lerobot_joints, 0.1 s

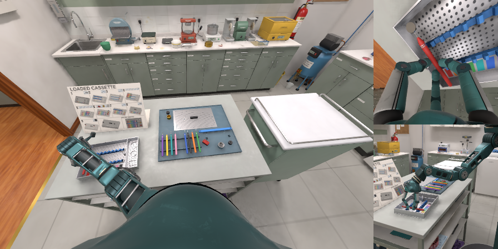R joints -61 44 64 -5 -61 -158, 366 557 47, -7 23 -97, -72 -68 -11, 20, tips 0 -20 153, 14 8 154, -17 10 153. Torso joints 664. Base. Camera 106 3 693, 63 2 -78, 3 -100 0
{"j1.pos": -61.3, "j2.pos": 43.7, "j3.pos": 64.4, "j4.pos": -4.7, "j5.pos": -60.7, "j6.pos": -157.6, "grip.pos": 13, "thumb_x.pos": 0.0, "thumb_y.pos": -19.5, "thumb_z.pos": 152.6, "index_x.pos": 13.6, "index_y.pos": 7.8, "index_z.pos": 153.8, "middle_x.pos": -16.8, "middle_y.pos": 9.7, "middle_z.pos": 152.9, "t1.pos": 664.2, "forward.pos": 0.0, "left.pos": 0.0, "turn_left.pos": 0.0}

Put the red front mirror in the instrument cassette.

{"j1.pos": -61.3, "j2.pos": 43.0, "j3.pos": 62.9, "j4.pos": -4.8, "j5.pos": -58.3, "j6.pos": -157.4, "grip.pos": 12, "thumb_x.pos": 0.0, "thumb_y.pos": -19.1, "thumb_z.pos": 152.5, "index_x.pos": 11.3, "index_y.pos": 7.0, "index_z.pos": 152.5, "middle_x.pos": -16.6, "middle_y.pos": 9.4, "middle_z.pos": 152.8, "t1.pos": 664.2, "forward.pos": 0.0, "left.pos": 0.0, "turn_left.pos": 0.0}
